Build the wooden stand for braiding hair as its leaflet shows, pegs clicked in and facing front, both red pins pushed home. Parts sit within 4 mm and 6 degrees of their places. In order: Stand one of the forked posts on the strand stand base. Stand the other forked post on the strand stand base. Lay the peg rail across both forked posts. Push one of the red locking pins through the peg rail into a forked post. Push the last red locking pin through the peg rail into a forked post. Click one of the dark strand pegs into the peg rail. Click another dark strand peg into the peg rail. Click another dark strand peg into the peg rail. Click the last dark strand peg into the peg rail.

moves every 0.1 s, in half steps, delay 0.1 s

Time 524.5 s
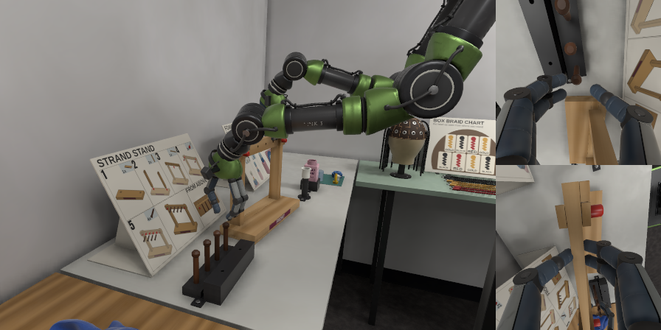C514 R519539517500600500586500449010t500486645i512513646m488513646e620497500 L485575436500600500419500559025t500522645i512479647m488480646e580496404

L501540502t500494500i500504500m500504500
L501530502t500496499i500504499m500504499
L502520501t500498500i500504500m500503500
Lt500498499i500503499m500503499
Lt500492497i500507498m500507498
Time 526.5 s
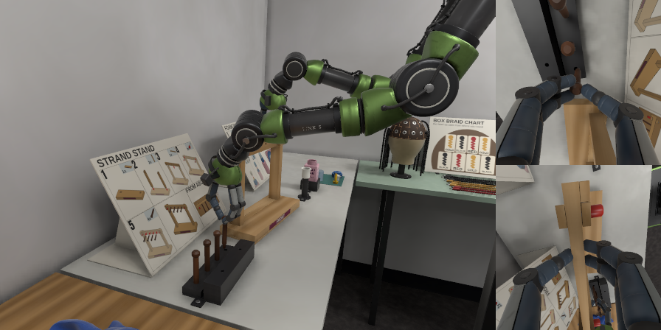C514 R519539517500600500586500449010t500486645i512513646m488513646e620497500 L485576437499600500420500560007t500512643i512488646m488488646e580496404

L516462511488520521500
L523478515481532532500
L532492518472542540500
L543498516465550542500
L551496517459554542500t500488495i500512495m500512495
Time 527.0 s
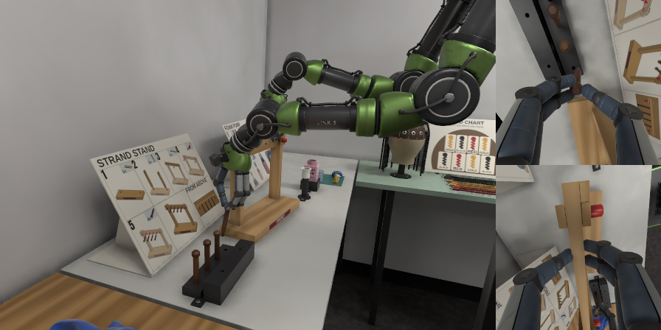C514 R519539517500600500586500449010t500486645i512513646m488513646e620497500 L489569439479597490434493575007t500512643i512488646m488488646e594501402

L559490519452556536500
L564482524446558530500
L569474536441558525500
L571470549440558520500
L576466563441556518500
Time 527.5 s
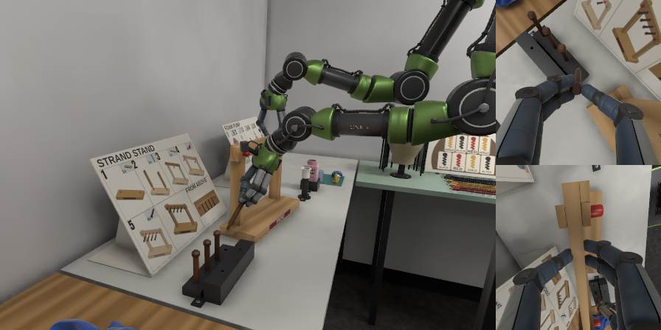C514 R519539517500600500586500449010t500486645i512513646m488513646e620496500 L499567443451583473466510594007t500512643i512488646m488488646e607503400

L579466574441558518500
L583466580442558521500
L587468583445560524500
L589468581450562529500
L588470579453564532500
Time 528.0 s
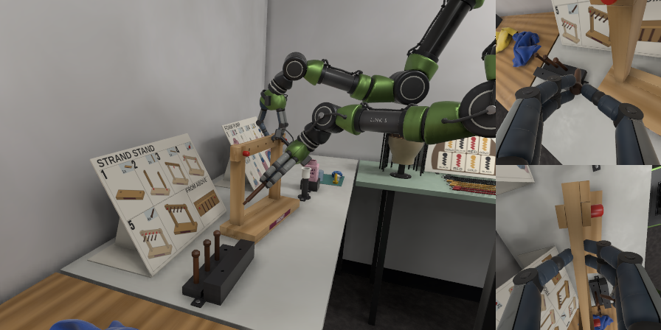C514 R519539517500600500586500449010t500486645i512513646m488513646e620496500 L515559458427561468501548588007t500512643i512488646m488488646e613504398

Rt500521491i500481491m500481491 L586470578459564536500
L583472575462566537500
L578472576464566540500
L574472575466568540500
L569474578467568543500
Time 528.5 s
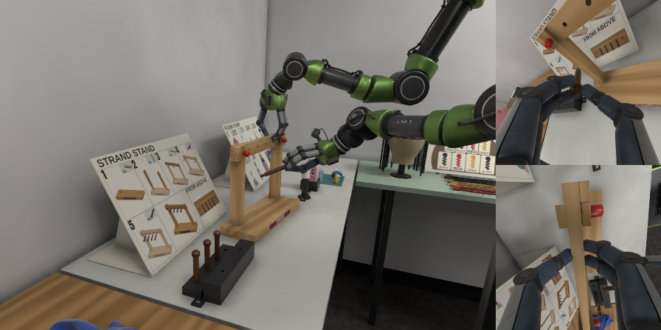C514 R519539517500600500586500449010t500486645i512513646m488513646e620496500 L531553475406532493521575563007t500512643i512488646m488488646e618504392

L567476579469566543500
L558476581471564544500
L548478578473558542500
L532482569478548535500
L517486557484538529500
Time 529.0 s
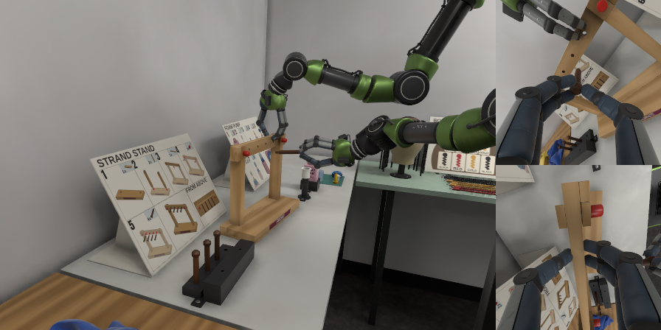C514 R519539517500600500586500449010t500486645i512513646m488513646e620496500 L544547493406505534517592534007t500512643i512488646m488488646e619504389

L505490541491524518500
L495494526495514511500
hold
hold
L500500500t500489496
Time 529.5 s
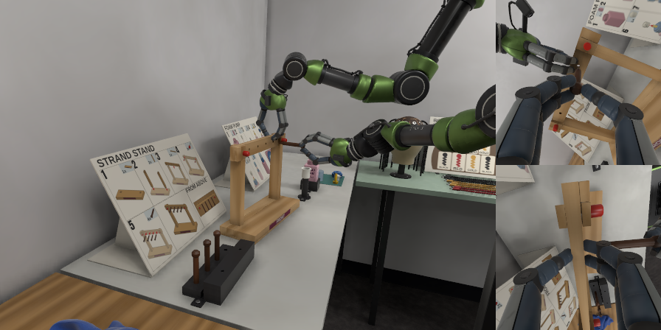C514 R519539517500600500586500449010t500486645i512513646m488513646e620496500 L545545502414496550510597524007t500512643i512488646m488488646e618504392

hold
hold
L498498501
L493498504
L485498508501498498500
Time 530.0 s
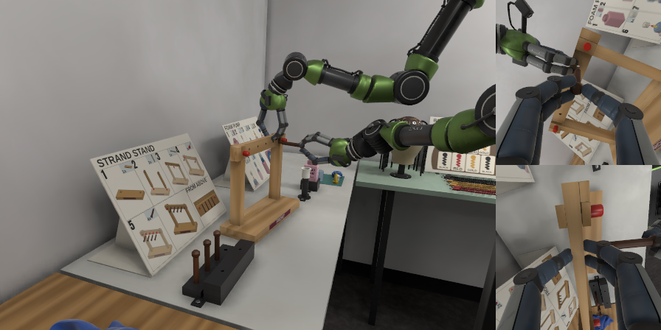C514 R519539517500600500586500449010t500486645i512513646m488513646e620496500 L545545502414496550510597524007t500513644i512489646m488489646e618504392

L483498510
L485498508
L488498505498500499500
L495498503
hold
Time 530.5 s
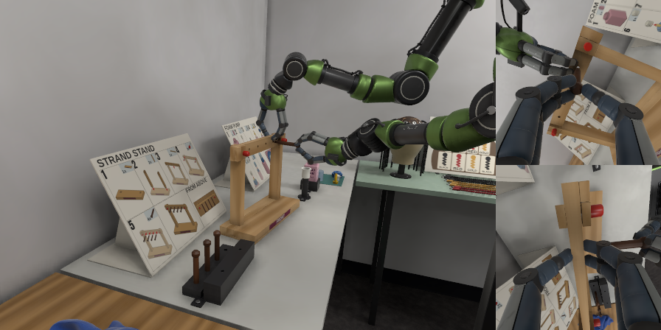C514 R519539517500600500586500449010t500486645i512513646m488513646e620496500 L542545504413497550510597524007t500513644i512489646m488489646e617504394

hold
hold
L497498503
L492498506
L488500507
R502500499 L488500507
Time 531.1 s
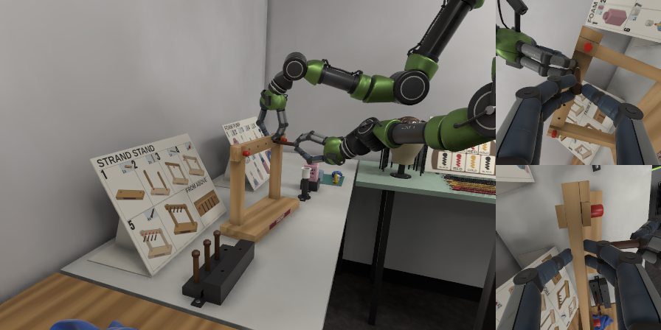C514 R519539517500600500586500449010t500486645i512513646m488513646e620496500 L540545505413497550510597523007t500513644i512489646m488489646e617504396

hold
L495496503
Rt500522489i500482491
R505500497 L498496501
hold
R505500497498500499500
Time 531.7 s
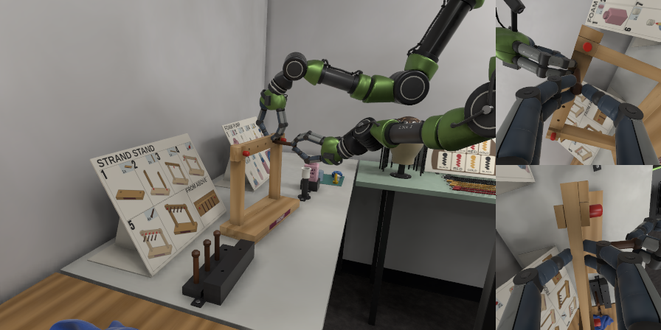C514 R519539517500600501586500449010t500486645i512512645m488513646e620496500 L539545505413497550510597523007t500513644i512489646m488489646e616504397

hold
hold
hold
R507500498 L493496504
R507500496 L487496509
R510500494 L485496510
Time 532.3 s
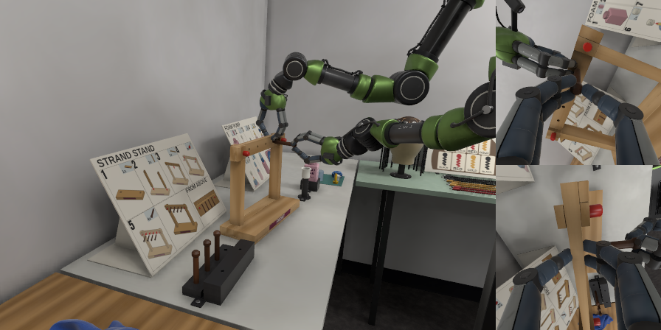C514 R519539517500600500586500449010t500485645i512512645m488512646e620497500 L539545506413497550510597523007t500513644i512489646m488489646e616504397

R512500493i500483492m500483492 L485496510
R515500492 L485494510
R515500490i500485493m500485493 L485494510
hold
L490496507502500501500
